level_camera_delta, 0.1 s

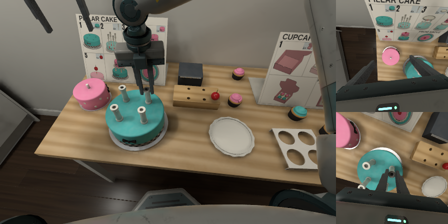R -75 375 368, 0 100 0, 100 0 8, 25. L -338 236 528, 0 100 0, 100 0 8, 128. Camera 541, 0 81 59, 100 0 0

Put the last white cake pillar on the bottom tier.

R500502500500500500521 L500500500500500500500
